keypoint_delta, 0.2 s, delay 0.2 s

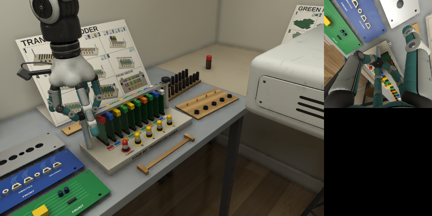R -213 304 512, 0 100 0, 63 0 77, 20, tips 0 -18 145, 89 -29 145, 11 15 146, -11 15 147, -96 -31 142. Base. Camera 441, -2 50 86, 100 4 0

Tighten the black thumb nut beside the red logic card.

R500498500500501530500501469t500520486i501500500m484486488r513482488l500500500 B500500500
